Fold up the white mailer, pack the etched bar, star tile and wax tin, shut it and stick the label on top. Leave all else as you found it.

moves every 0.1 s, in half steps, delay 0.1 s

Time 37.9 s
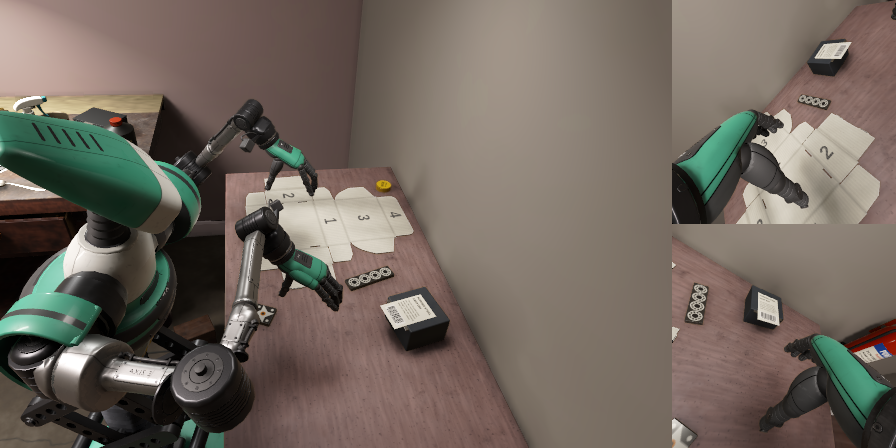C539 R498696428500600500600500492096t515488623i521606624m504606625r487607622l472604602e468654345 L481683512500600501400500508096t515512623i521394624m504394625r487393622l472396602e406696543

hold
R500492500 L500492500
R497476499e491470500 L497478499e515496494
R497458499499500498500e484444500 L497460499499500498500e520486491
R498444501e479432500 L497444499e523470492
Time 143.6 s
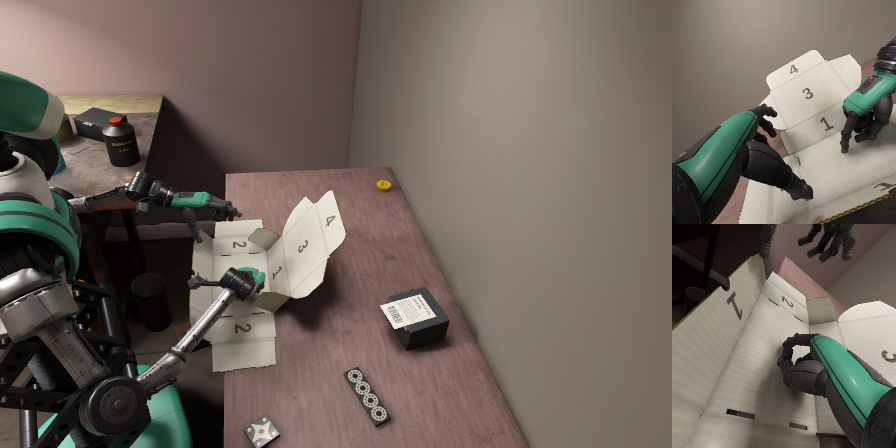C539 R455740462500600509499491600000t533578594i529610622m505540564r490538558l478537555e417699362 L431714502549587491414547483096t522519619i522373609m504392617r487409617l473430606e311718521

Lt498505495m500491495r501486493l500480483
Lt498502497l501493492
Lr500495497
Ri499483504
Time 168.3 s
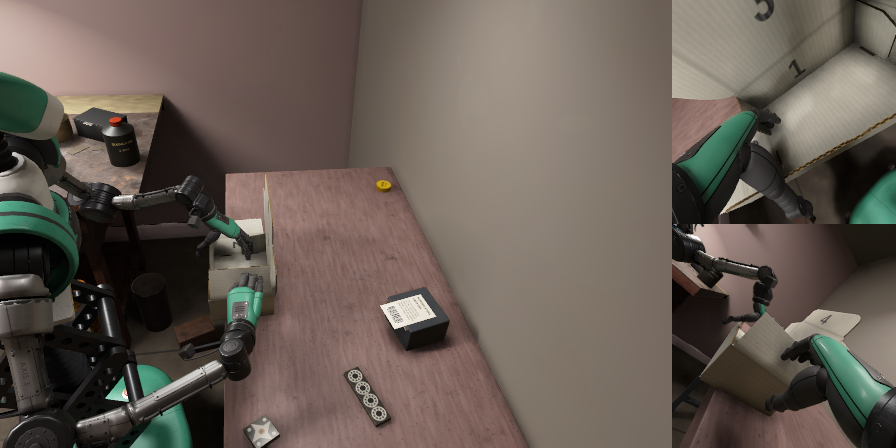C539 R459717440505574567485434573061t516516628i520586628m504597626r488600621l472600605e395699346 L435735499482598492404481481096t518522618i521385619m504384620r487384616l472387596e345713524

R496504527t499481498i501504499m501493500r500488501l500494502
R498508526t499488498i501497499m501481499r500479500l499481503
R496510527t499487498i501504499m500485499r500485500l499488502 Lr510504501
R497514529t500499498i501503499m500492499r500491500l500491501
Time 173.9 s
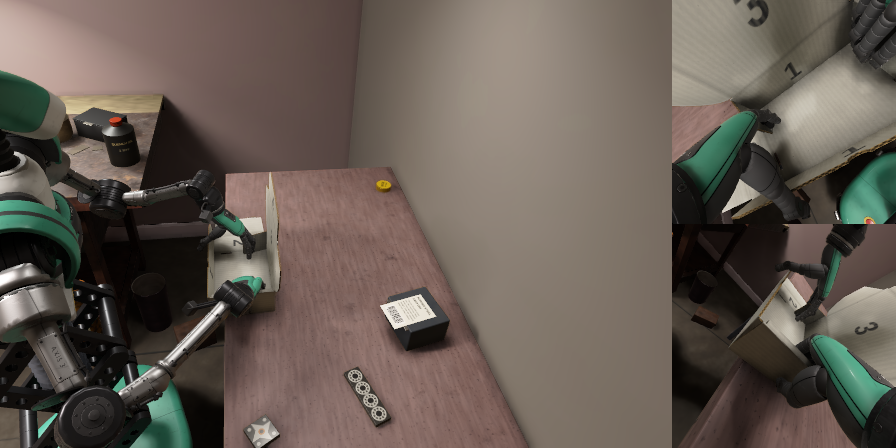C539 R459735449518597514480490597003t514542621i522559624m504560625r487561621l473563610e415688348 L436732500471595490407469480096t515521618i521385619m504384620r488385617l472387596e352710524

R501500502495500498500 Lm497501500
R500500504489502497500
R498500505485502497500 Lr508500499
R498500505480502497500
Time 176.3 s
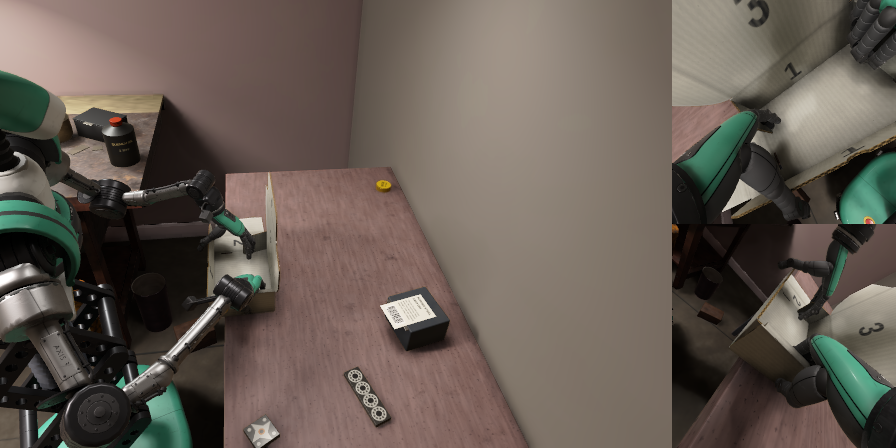C539 R459735450519598511479493598003t514540622i520558624m504559624r488560621l472561609e416688350 L436732500470595490407469480096t515521618i521385619m504385620r488384617l472387596e352710524

hold
hold
Lr507501499
R501504502503502496500t503520491i500487495m499490494
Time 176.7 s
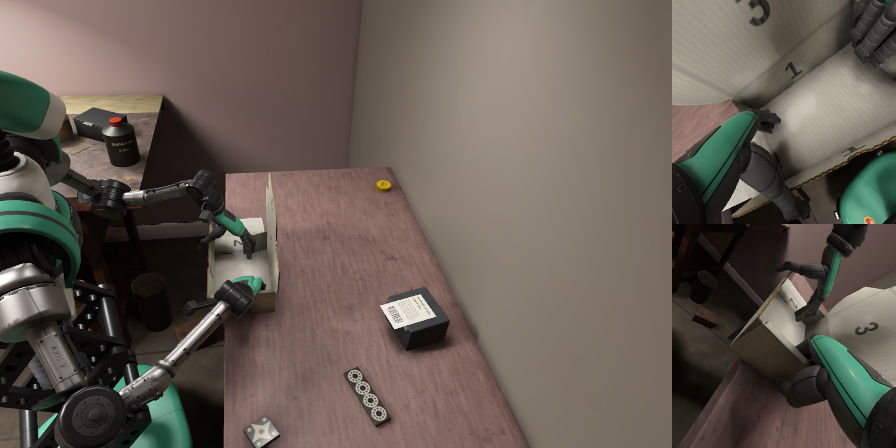C539 R459735449518597514479490597003t515540622i520558624m505559624r488560622l472561609e415687348 L436732500470595490407469480096t515521618i521385619m504384620r488383617l472387596e352710524

R500510500501502490500t502515494i500490496m499492495r500494498
R497518499501502481500t502512496i500493497m500493496r500495498
R496522500501504472500t502510497i500494498m501494497
R495526498501504468500t502510497i501497499m500495498l502497499 Lm497501500
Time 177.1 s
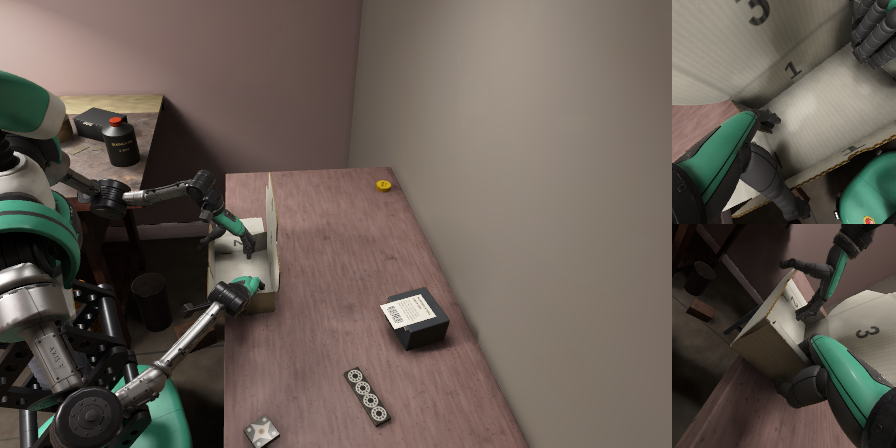C539 R459736450527595515479491597005t514538623i520557623m504558623r488559621l472560609e414687347 L436732500470595490407469480096t515521618i521385619m504384620r487384616l472387596e352710524

R494528497500504466500i501498500m500497499r500497499
R493532495499504464500t503510496i500500501r500498499
R493536495498504462500t503513495i500498500m500500501r500499500l499500500
R494540494497502465500i500499500l499501500
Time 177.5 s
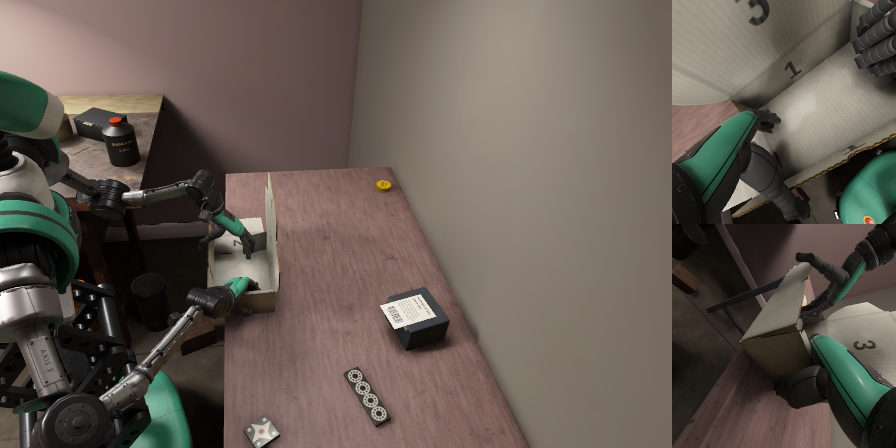C539 R459737450551585516479495598006t514536623i520556623m504557623r487558621l473559609e410686344 L435732500470595490407469480096t515521618i521385619m504384620r487383616l472387596e352710524

R495540491495502466500i500499500m500499500 Lr508502500
R495542491495502471500
R497542490497502474500r500499500
R500542491498498480500
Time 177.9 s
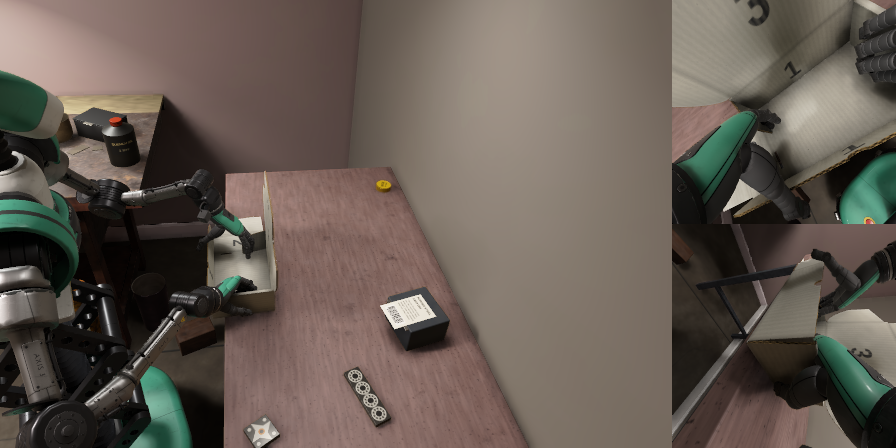C539 R458736451565575513481500598006t514535624i520555622m504557624r487558621l472560609e404691343 L435732499471595490407470480096t515521618i521385619m504385620r488384616l472387596e352710524

R501540490
R501538490501496486500r500499500
R501536490 Lm497499500r507500500
R501534490
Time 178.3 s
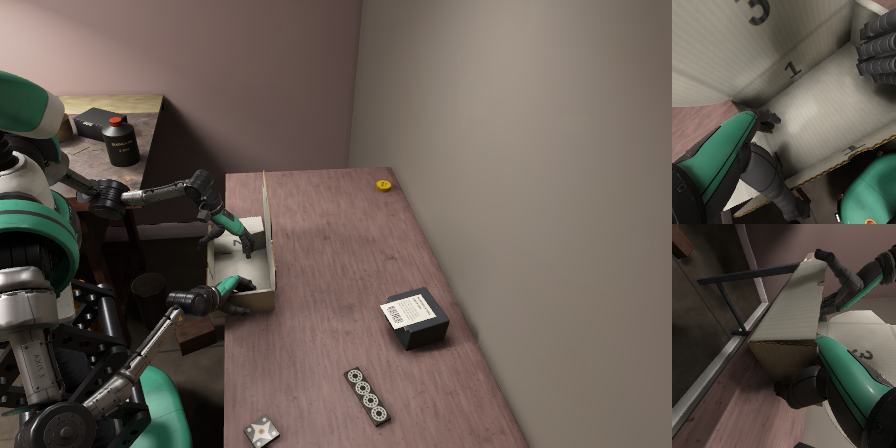C539 R458736451567574512482501598006t514536623i520556623m504557624r487557621l472560609e403692344 L435732500472595490407470480096t515521618i521385619m504385620r488385616l472387596e352710524

hold
R502534492
Lr507500499
Lm497499499
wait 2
R502530492501496490500t504525490i500493498m500496499r501497499l500499500
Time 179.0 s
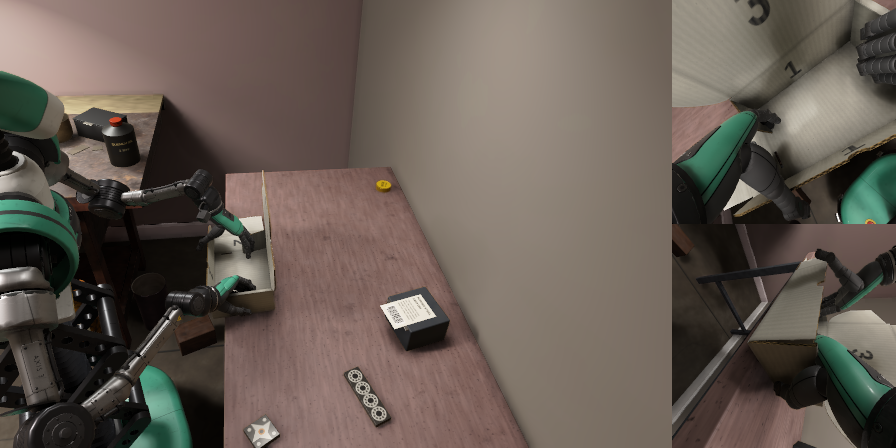C539 R458736450567573511482502598006t514536623i520556623m504557624r487557622l472560609e402693344 L435732499472596490406471480096t515521618i521385619m504385620r488384616l472387596e352710524

R502526492501496493500t506537480i500486494m500492497r501495498 Lr506500500
R503522494498496496500t506538479i500485493
R504518495496498502500t506538479i500484493m501491496l501499500
R503518496494498506500
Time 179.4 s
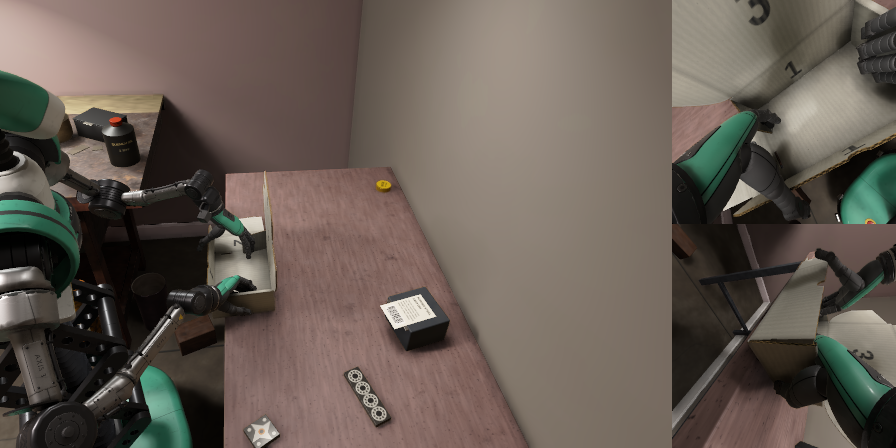C539 R458736450566575510482503598004t515538623i520556623m504557624r488557621l472559609e404692344 L435732500472595490407470480096t515521618i521385619m504384620r488384616l472387596e352710524

R503516496493498508500l500499500
R503518496492498511500
R501520497490500515500
R501522497490500515500 Lm498501501
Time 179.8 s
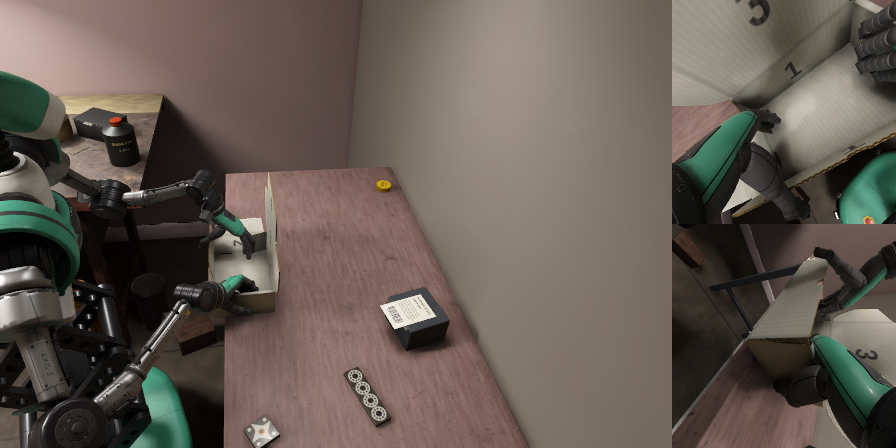C539 R459736450560579507481506598003t516538623i521556623m505556624r488556621l473558609e407691346 L435733499470595490407469480096t515521618i521385619m504384620r488384617l472387596e352710524

R501522497491500512500
R501524497493500508500 Lr506499499
Lm497501500
hold
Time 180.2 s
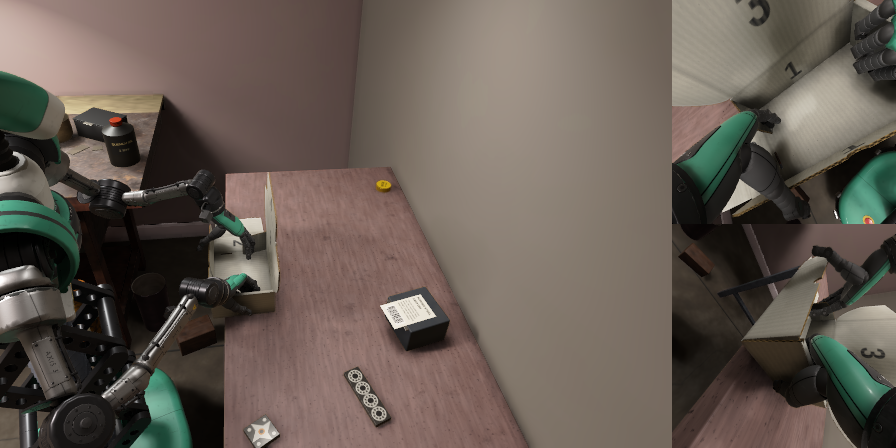C539 R459736450555583504481509598003t516537624i521555623m505556623r488556621l472558609e410692348 L435732499470595490407469480096t515521618i521385619m504384620r488385617l472387596e352710524

Lm497501500
Lm499500500r500499500
Lm500501500r500499500
Lt500498502i501503502m500502501r500508502l500502502
Lt500495504i502506504m501505503r501539500l501524511
Lt500492505i502508505m501507505r503572472l506560502
Lt500492504m501507504r503561454l507569473
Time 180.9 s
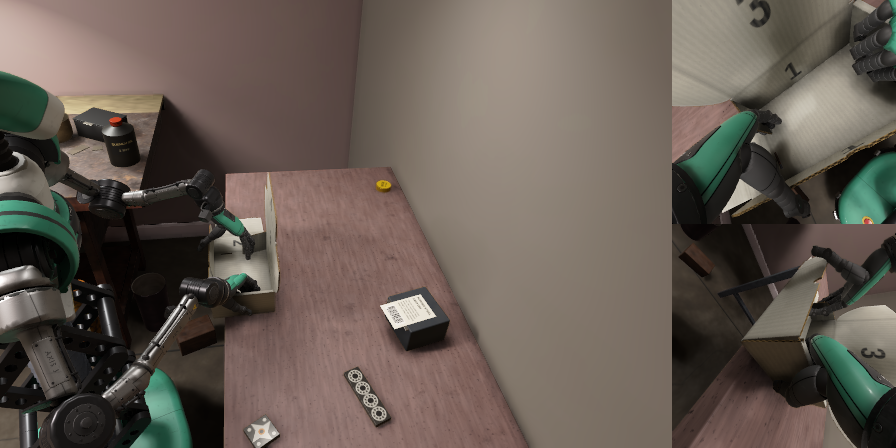C539 R459736450555583504481509598003t516537624i521555623m505556623r488556621l472558609e410692348 L435732499471595489407469481096t515520620i522388621m505386621r486399619l472394601e352710524

Lt500494502r502530455l504544454
Lt500495502m501502501r501506479l501514465
Lt500494502r501501494l500500485
Lr500500498l501500498
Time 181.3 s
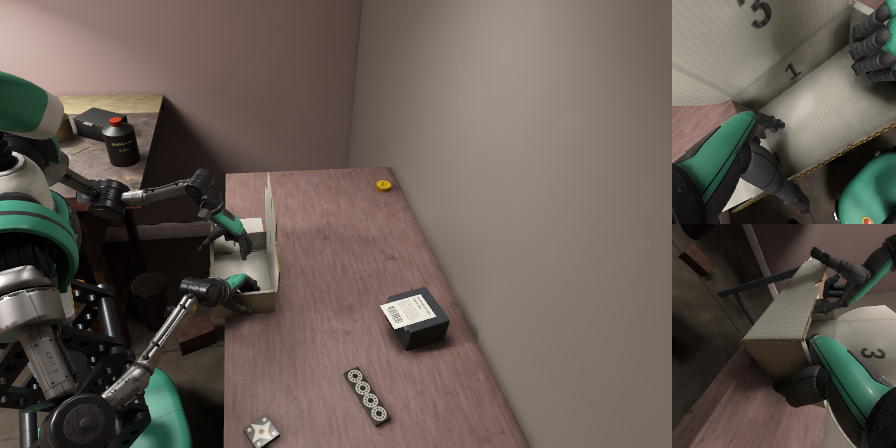C539 R459736450556583504481509598003t516537624i521555623m505556623r488556621l472558609e410692348 L435732499471595489407469481096t515516621i523396625m506393625r490459571l478462565e352710524

L504504503500500500500t501493502r500500496l501499497
L499498503500502496500r500500498l501500498
L492490502501502490500t501492503r500500498
L483476502502504483500r500500498
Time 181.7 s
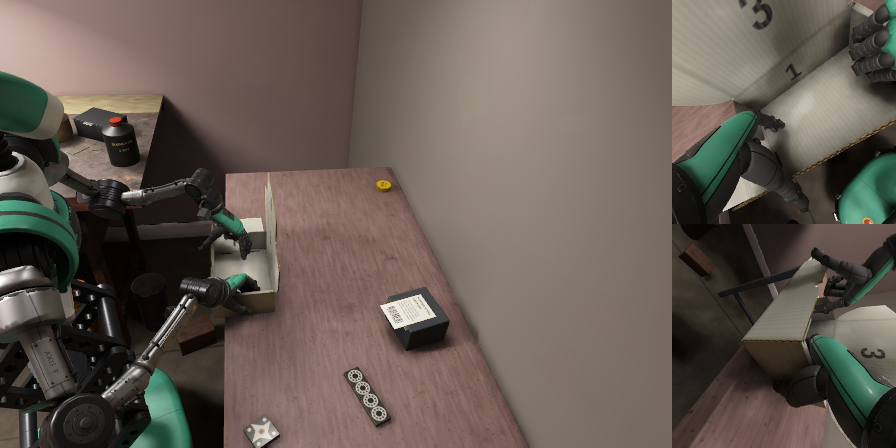C539 R459736450556583504481509598003t516537624i521555623m505556623r488556621l472558609e410692348 L435731499472595489406470481096t515514622i523396625m507393625r490460568l479461560e351710524

L475460504504508478500t500498501
L470450507504510473500t500503499r500500499
L468450508504510470500t500504499
L472456511505514475500t500504499
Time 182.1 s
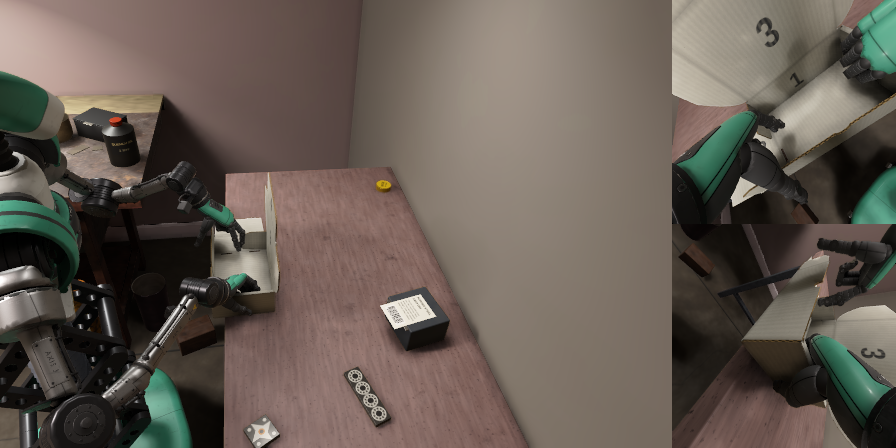C539 R459736450555583504481509598003t516537624i521555623m505556623r488556621l472558609e410692348 L431724500487599492402486485096t516509624i523396625m507393625r490460566l479461560e343712528

L477466517503520480500
L484478525501528486500e456486537
L489488531499534489500
L492492536501536493500
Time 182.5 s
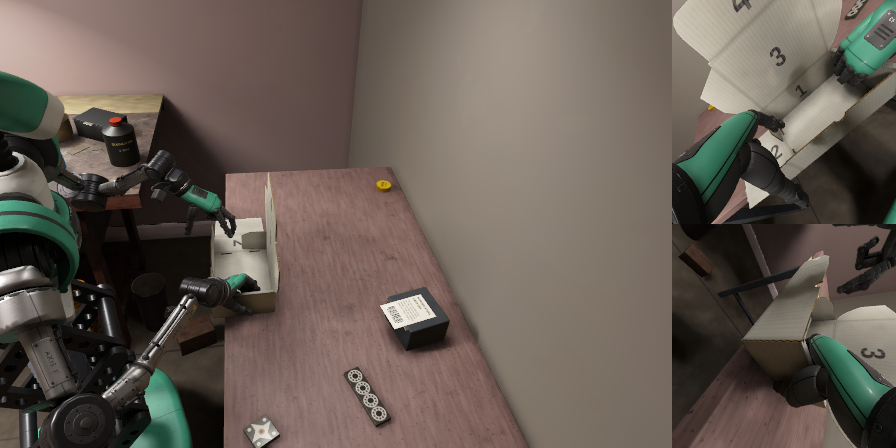C539 R459736450555583504481509598003t516537624i521555623m505556623r488556621l472558609e410692348 L426716503502600495400502499096t516512623i523396625m507393625r490460566l479461560e333711534

L495494537501538493500
L498492538501538493500
L498494538499538494500
L499494537501536493500
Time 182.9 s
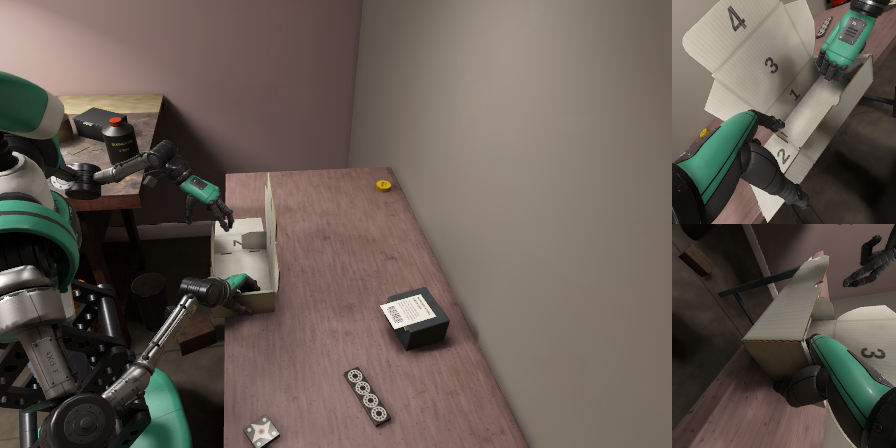C539 R459736450555583504481509598003t516537624i521555623m505556623r488555621l472558609e410692348 L424714510506600495404507526096t516512623i523396625m507393625r490460566l479461560e327707541

L499494537501536493500
L503492535501536493500
L502494533502536495500
L503496526500528496500
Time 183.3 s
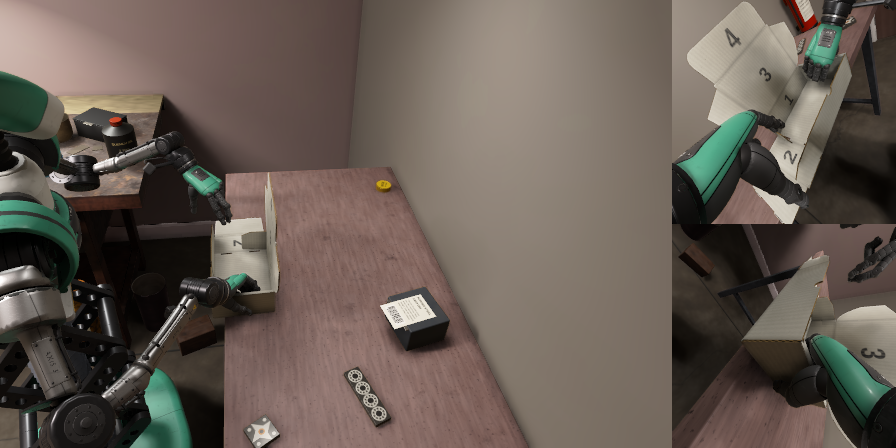C539 R459736450556583504481509598003t516537624i521555623m505556623r488555621l472558609e410692348 L423712518510599493414512550096t515512623i523396625m507393625r490460566l479461560e325703545

L503496519501518497500
L506498511499510498500
L505500504500504500500
hold
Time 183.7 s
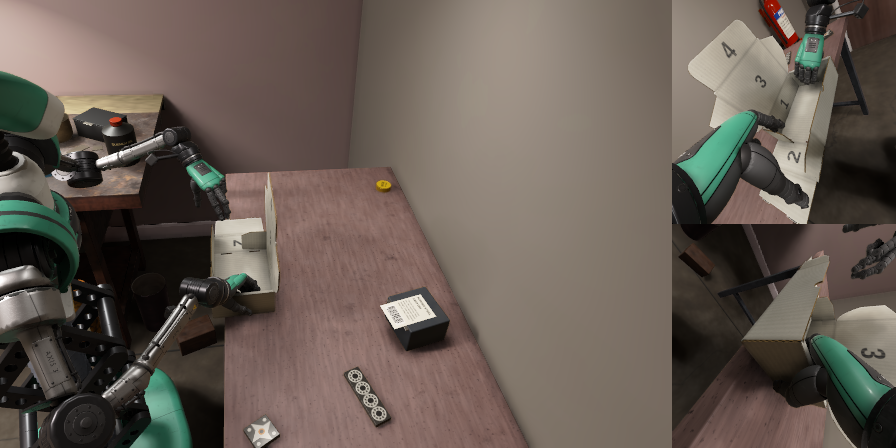C539 R459736450555583504481509598003t516537624i521555623m505556623r488555621l472558609e410692348 L423711521511599491423514562096t515512623i523396625m507393625r490460566l479461560e326701547

hold
Lt503498501i501496499
Lt529480502i501488495m500493499r500500502l500500501
Lt554450492i502474485m499477494r499493531l500501511
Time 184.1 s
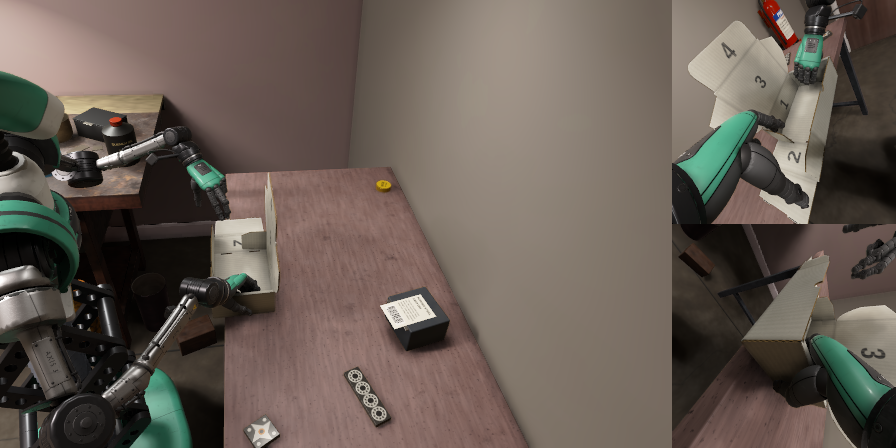C539 R459736450555583504481509598003t516537624i521555623m505556623r488555621l472558609e410692348 L423711521511599491423514562096t516512623i524395624m507393625r490460566l479461560e326701547

Lt554423472i502469478m498463484r494454554l493481538
Lt521413455i502476481m498465480r493409536l483440539
Lt488432460i501487488m499483488r494408501l480419511
Li501494494m499492492r497443478l487441490
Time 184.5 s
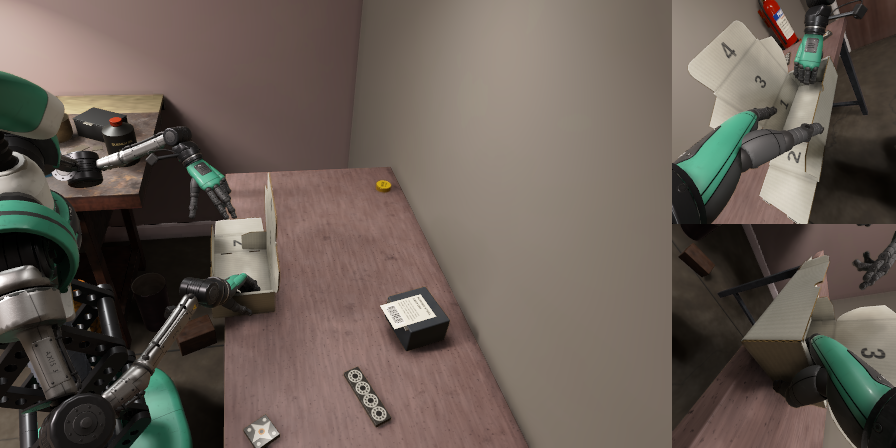C539 R459736450555583504481509598003t516537624i521555623m505556623r488555621l472558609e410692348 L423711521511599491423514562060t580436598i526365606m505357611r486414622l472441600e326701547

Lt488487492i501497496m500496496r500488492l495479489
Lt494499502i501504503m500516512r500505504l498496496
Lt492508511i502512511m500574520r502545518l501517510
Lt485515516i503518513m501606485r506589496l512559508
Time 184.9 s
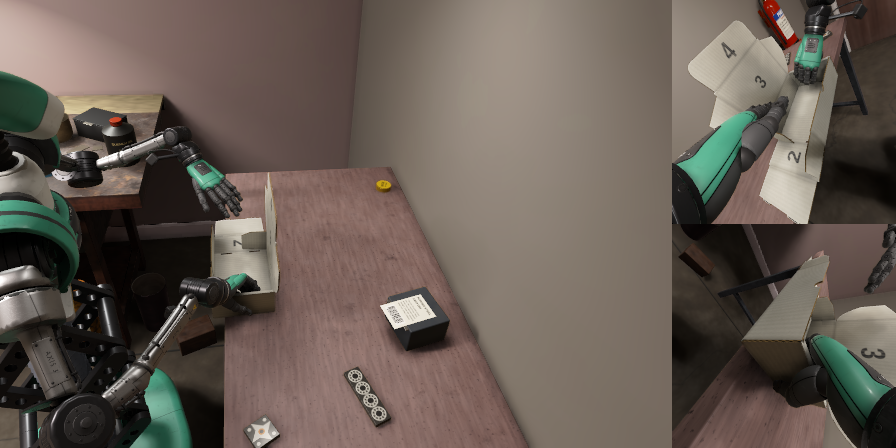C539 R459736450555583504481509598003t516537624i521555623m505556623r488555621l472558609e410692348 L424711521511599491423514562028t560400577i527362603m504352607r483364606l459384591e326701547

Lt478517513i502522513m501583446r507587456l519577476
Lt481512507m501535443r504550441l514555453
Lt488508503i499510505r502512461l509519461
Lt497504501l503500483
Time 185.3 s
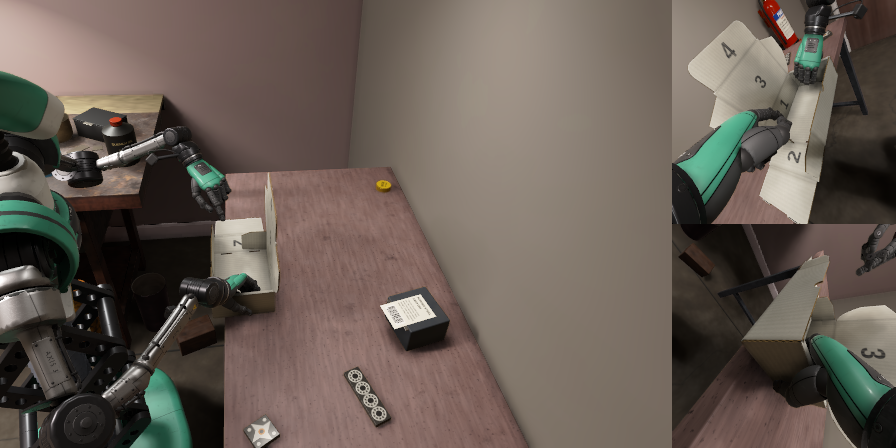C539 R459736450555583504481509598003t516537624i521555623m505556623r488555621l472558609e410692348 L423711521511599491423514562000t536417594i529386620m505460573r490462575l476463573e326701547

Lt500503500m500500497r500499494l501499495
L502502504500502500500l500499497
L499504507501508502500
L498508513505518504500t499501500r500500499l500500499
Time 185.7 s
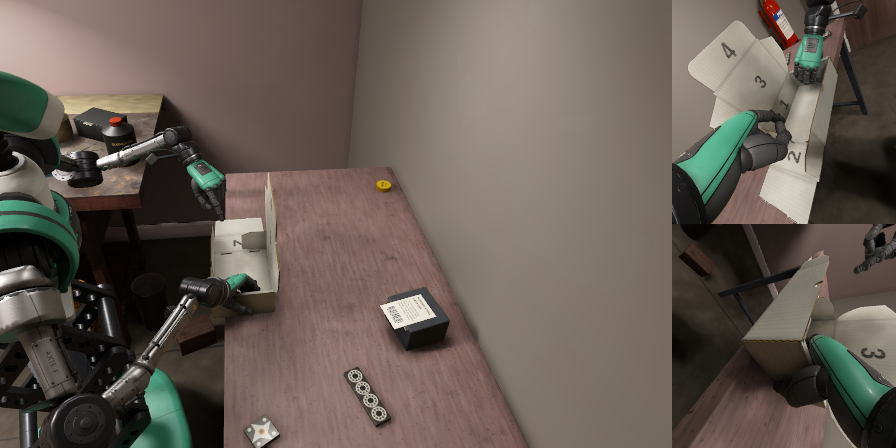C539 R459736450555583504481509598003t516537624i521555623m505556623r488555621l472558609e410692348 L423711521511599491423514563000t533421594i528390622m505460564r490462560l478463555e326701547

L495510521507528505500
L493510524510534506500
L493512524510538506500
L492512523510540506500
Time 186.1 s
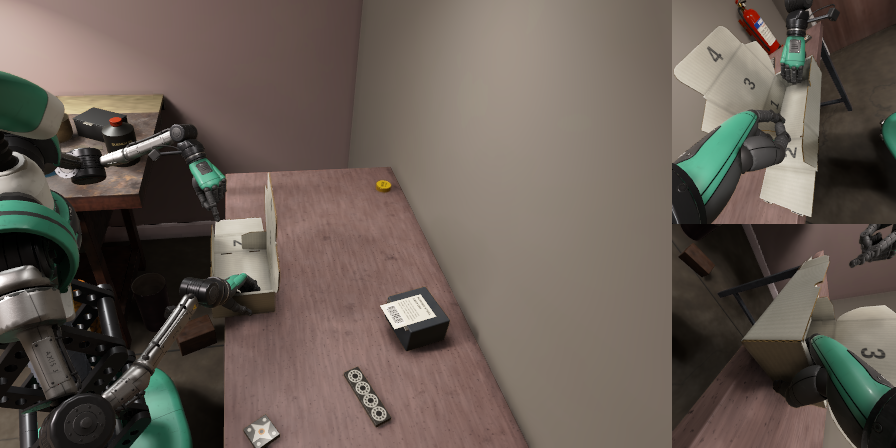C539 R459736450555583504481509598003t516537624i521555623m505556623r488555621l472558609e410692348 L422713525507600494435509576000t532422594i528390622m505460564r490462559l478463555e329699549

L492512523508540507500
L494514522510538506500
L494518519510536506500
L494526515508530507500
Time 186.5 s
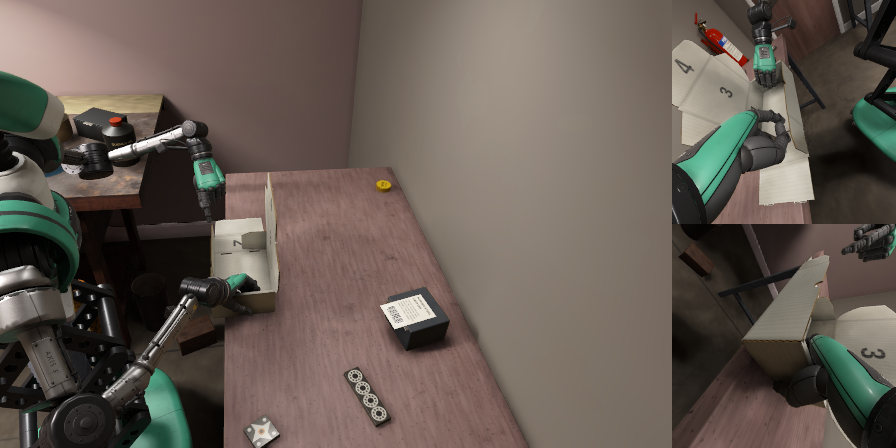C539 R459736450555583504481509598003t516537624i521555623m505556623r488555621l472558609e410692348 L419715530502600499458501591000t532422594i528390622m505460564r490462559l478463554e334696550

L493540513505520504500
L499548512504510503500
L513546511
L531532511
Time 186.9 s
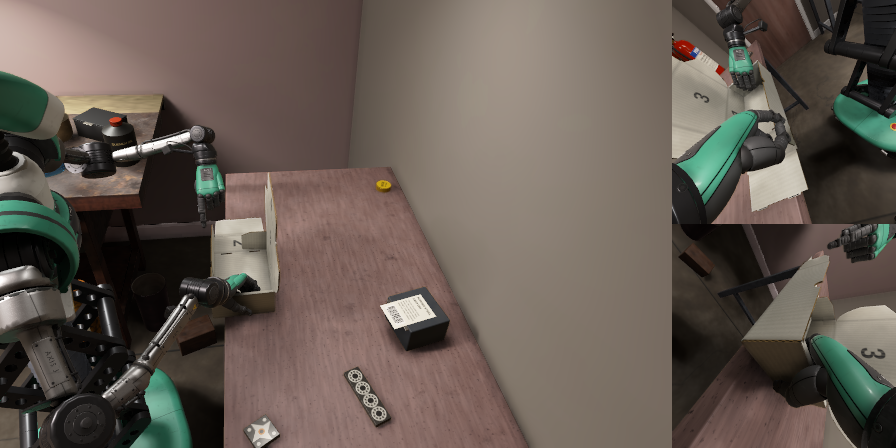C539 R459736450555583504481509598003t516537624i521555623m505556623r488555621l472558609e410692348 L417722533499600503473497596000t532422594i528390622m505460564r490462559l478463554e336695550

L549516507500500500500
L561502499
L562496485i500499499
L556496470i500498499
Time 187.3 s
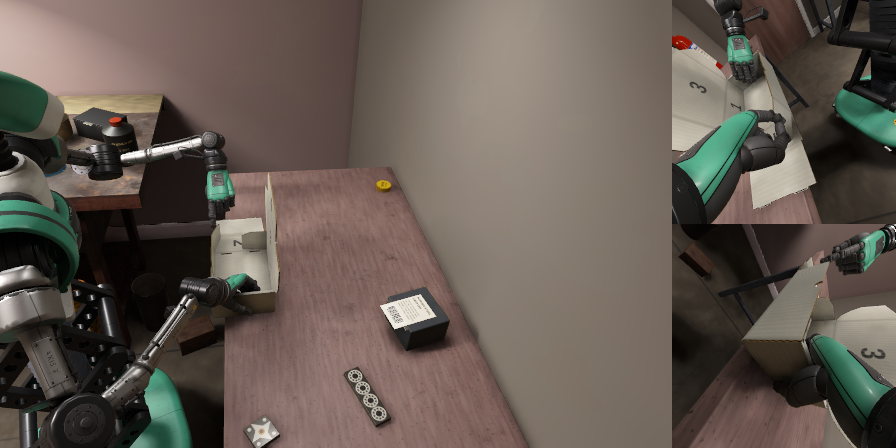C539 R459736450556583504481509598003t516537624i521555623m505556623r488555621l472558609e410692348 L425726534499600503474497596000t532422594i529391622m505460564r490462559l478463554e344695548

L547496456
L535498447
L519500439
L500502436
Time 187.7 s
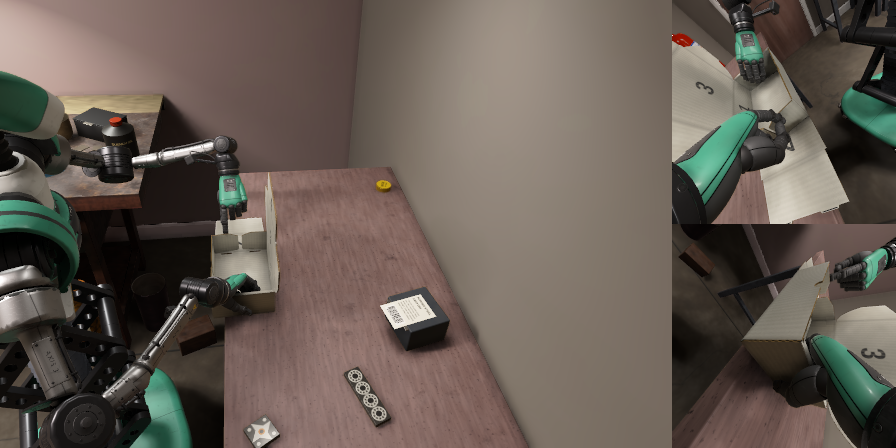C539 R459736450555583504481509598003t516537624i521555623m505555623r488555621l472558609e410692348 L435725526499600504474496596000t532422594i529391622m505460564r490462559l478463554e352694544

L483504439i500497498
L474504448
L473506462
L479504477498500501500i500499500
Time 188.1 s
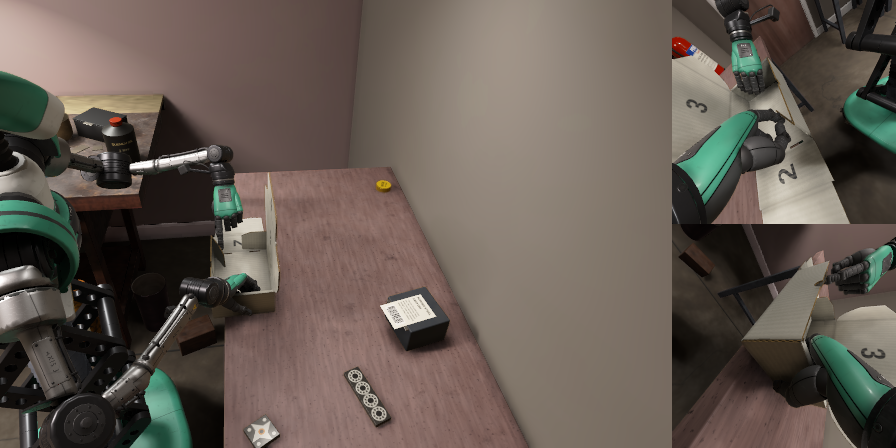C539 R459736450555583504481509598003t516537624i521555623m505556623r488555621l472558609e410692348 L432726514500600504473496596000t532422594i528390621m505460564r490462559l478463554e350698542

L488502491
L501502502i501500500
L516502512i502499500
L526498527i503499500
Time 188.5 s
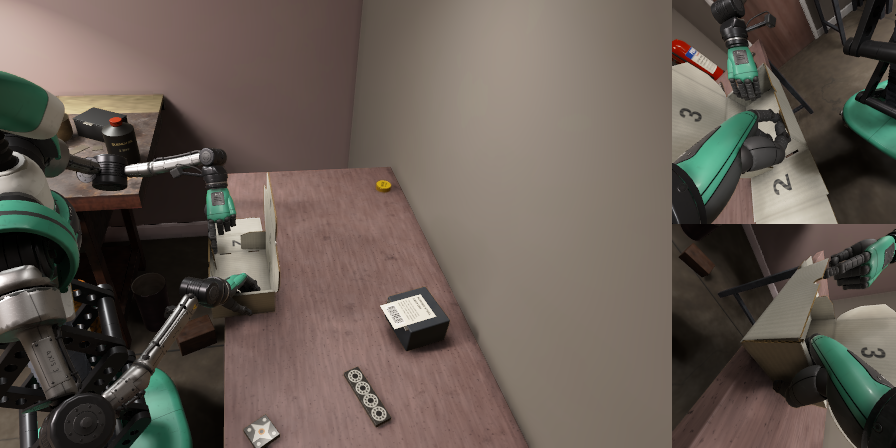C539 R459736450555583504481509598003t516537624i521555623m505556623r488555621l472558609e410692348 L429726511499600503473497596000t532422594i527390621m505460564r490462559l478463554e348699542

L534496545i502500500
L531492561
L517490568i500501500
L500490571496496497500
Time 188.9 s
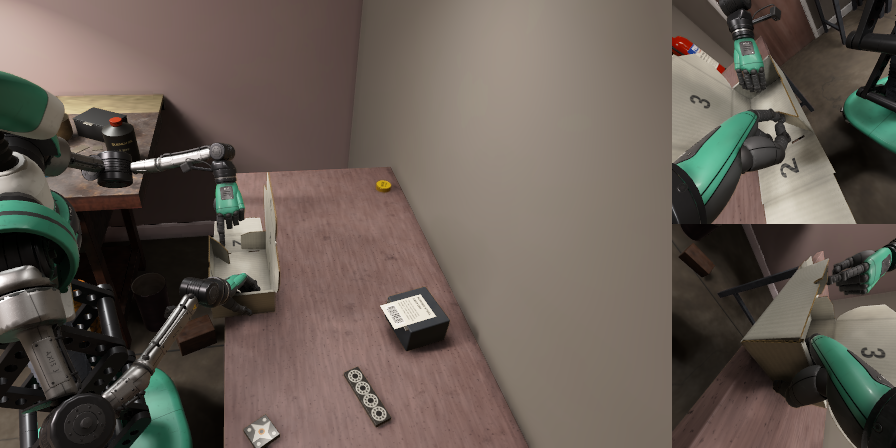C539 R459736450555583504481509598003t516537624i521555623m505555623r488555621l472558609e410692348 L434725519499600503473497596000t532422594i530389621m505460564r490462559l478463554e352696542

L484496570488490495500
L472506565482484492500
L465514562476478490500
L465520558472476490500
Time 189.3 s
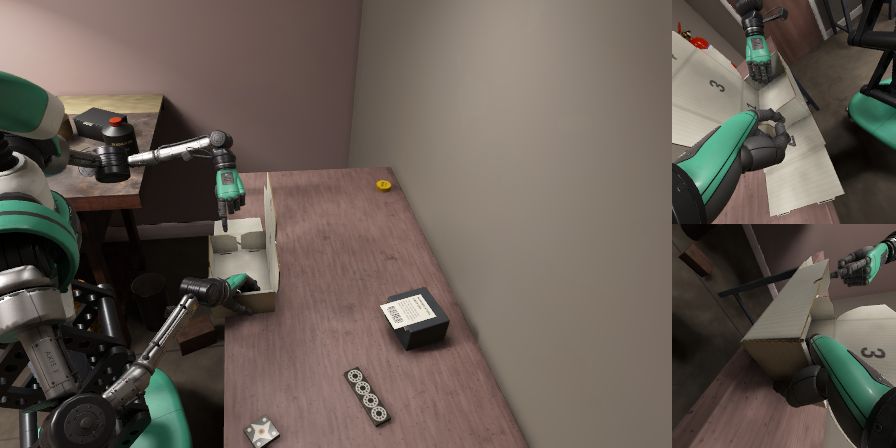C539 R459736450555583504481509598003t516537624i521555623m505555623r488555621l472558609e410692348 L431724532503600496468505594000t532422594i529390621m505460564r490462559l478463554e347695546

L466522555471476488500
L471518547474478489500
L479514536480482493500
L487510523489490497500
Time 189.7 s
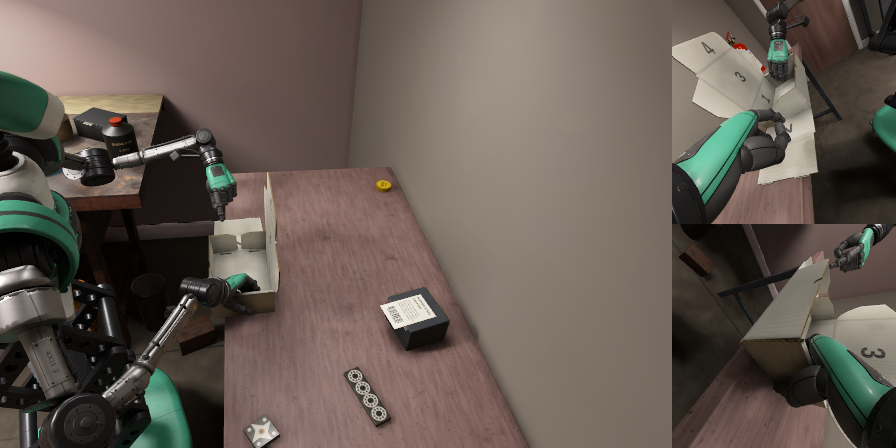C539 R459736450555583504481509598003t516537624i521555623m505556623r488555621l472558609e410692348 L424727542513597478454526585000t532422594i529390621m505460564r490462559l478463554e334699547

hold
L501502502
L503500501500500500500
hold
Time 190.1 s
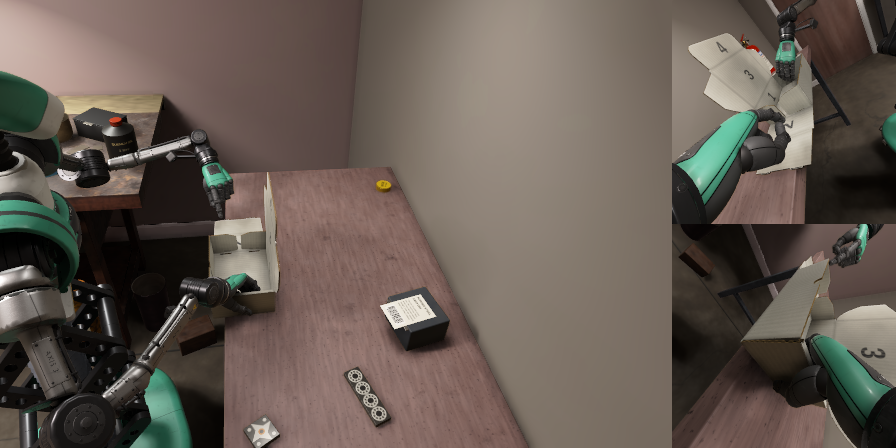C539 R459736450555583504481509598003t516537624i521555623m505556623r488555621l472558609e410692348 L422728545516595474451531581000t532422594i529390621m505460564r490462559l478463554e331700547

hold
L492514502495498498500
L475528504490494494500
L452548508482488487500
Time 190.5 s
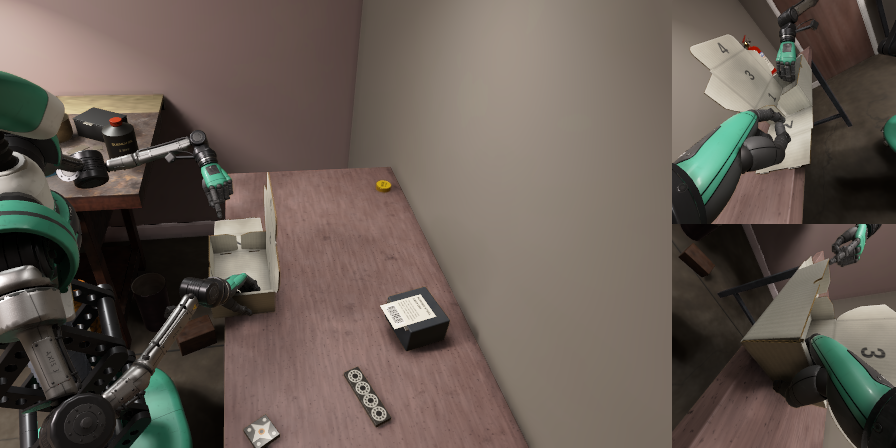C539 R459736450555583504481509598003t516537624i521555623m505556623r488555621l472558609e410692348 L421730545518594472450533580000t532422594i529390621m505460564r490462559l478463554e330701547

L438562511475486484500
L438576511472484481500
L449580507471482479500
L473584501473480480500
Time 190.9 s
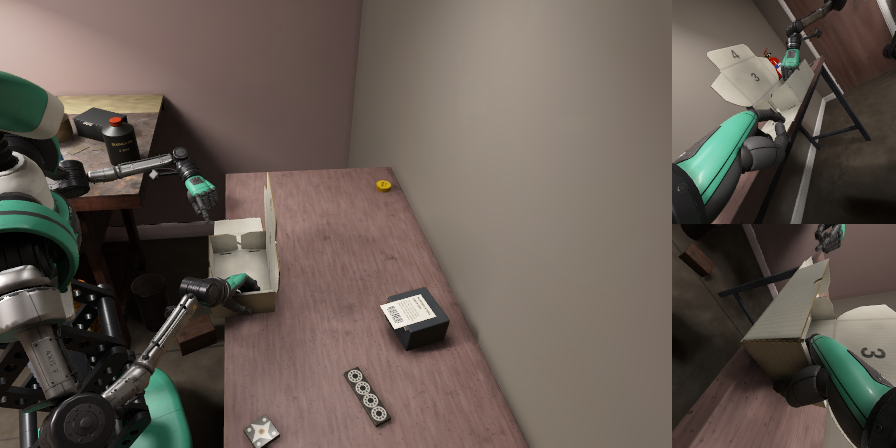C539 R459736450556583504481509598003t516537624i521555623m505555623r488555621l472558609e410692348 L409742547533585459448552568000t532422594i529390621m505460564r490462559l478463554e317707541

L497580499476480481500
L523564497482482483500
L539544497486482487500
L545516503491484491500
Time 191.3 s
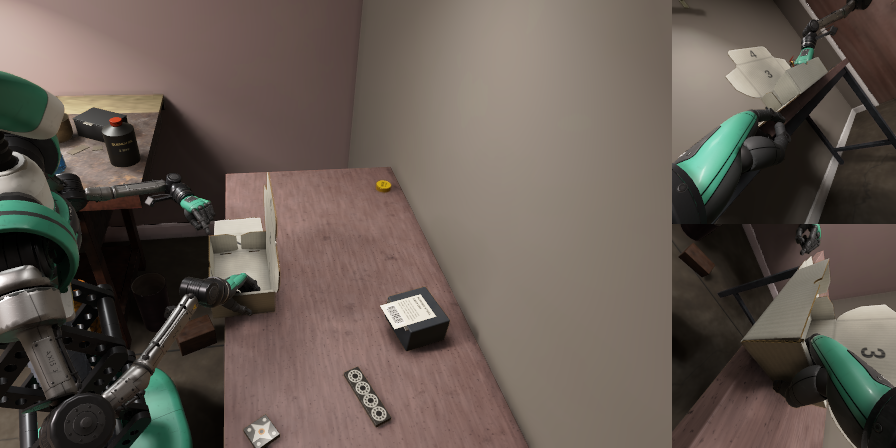C539 R459736450555583504481509598003t516537624i521555623m505556623r488555621l472558609e410692348 L410756546550572452449569551000t532422594i529390621m505460564r490462559l478463554e317713532

L541490509494488494500
L532458512499496498500
L523438508501504502500i499500500
L519422501505512504500
